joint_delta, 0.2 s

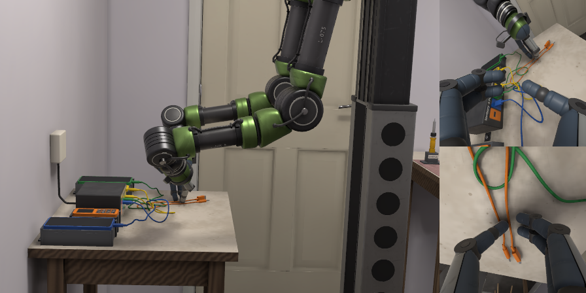R joints -1 2 79 38 -96 68, 433 -145 837, 0 1 -100, 38 -93 -1, 12, tips 0 -15 145, 12 13 146, -12 14 146. L joints 6 4 76 43 -109 -55, 458 54 955, 16 -95 -28, -76 7 -65, 24, tips 0 21 129, 12 -20 131, -12 -20 131. Torso joints 788. Base. Camera 393 1846 1347, -4 -98 -17, -100 3 3

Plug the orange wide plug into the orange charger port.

R507476525498494496501t500500500i500500500m500500500 L500500500500500500501t500501500i500499500m500500500
